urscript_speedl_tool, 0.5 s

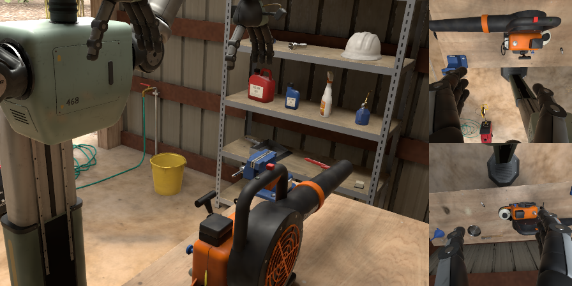R -168 138 834, 0 100 0, 57 0 82, 126, tips 0 -75 145, 23 74 147, 0 74 147, -23 74 147. L 94 198 1088, 3 100 -3, -64 -1 -77, 118, tips 0 69 145, 23 -66 147, 0 -66 147, -23 -66 147. Camera 1628, 2 36 93, 100 -5 0

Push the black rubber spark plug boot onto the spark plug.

speedl(in_tool([-0.001, 0.000, -0.001, 0.00, 0.00, 0.00]), a=5) # right
rq_move(0) # right
set_thumb([0.000, 0.000, 0.000]) # right
set_index([0.000, 0.000, 0.000]) # right
set_middle([0.000, 0.000, 0.000]) # right
set_ring([0.000, 0.000, 0.000]) # right
speedl(in_tool([0.041, 0.020, 0.156, -0.07, 0.22, 0.50]), a=5) # left
rq_move(82) # left
set_thumb([0.000, -0.020, 0.001]) # left
set_index([0.000, 0.034, 0.000]) # left
set_middle([0.000, 0.034, 0.000]) # left
set_ring([0.000, 0.034, 0.000]) # left
